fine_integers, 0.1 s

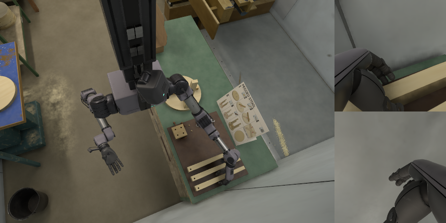R 310 -285 1244, 53 17 83, 81 18 -56, 96, tips 15 -12 123, 26 105 124, 5 106 125, -16 106 122, -40 102 103. L 605 379 918, 0 -50 -86, -100 6 -3, 44, tips 15 -17 124, 23 -76 125, 5 -77 125, -13 -77 121, -34 -77 109. Base. Camera 562 -95 2409, -36 19 -92, 35 94 5
30994,-28463,124420,-5320,3587,-12925,9600,1508,-1208,12306,2592,10543,12443,500,10634,12532,-1610,10621,12173,-3973,10205,10317,60482,37866,91775,18675,-19941,5383,4433,1522,-1731,12437,2315,-7648,12542,500,-7679,12534,-1344,-7672,12136,-3430,-7677,10921,0,0,0

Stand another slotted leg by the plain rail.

30990,-28474,124422,-5324,3587,-12923,9600,1499,-1201,12307,2591,10539,12445,500,10631,12533,-1610,10615,12175,-3972,10200,10320,60473,37922,90337,18707,-19956,5369,4408,1521,-1670,12437,2343,-7699,12541,500,-7658,12527,-1375,-7606,12133,-3423,-7691,10920,-20,-3,1
